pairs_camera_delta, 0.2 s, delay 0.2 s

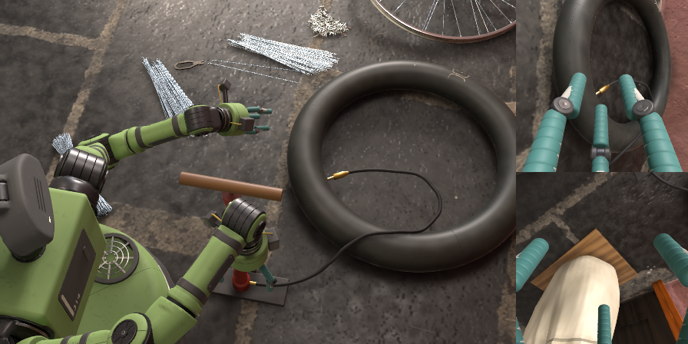R -20 202 1609, 2 51 86, 21 -84 49, 102. L 12 -140 2090, 68 -6 73, 50 -70 -52, 38. Camera 2007, -2 -51 -86

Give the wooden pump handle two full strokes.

R: position x=-1 y=-21 z=-35 grip=+1 | L: position x=-1 y=-21 z=-35
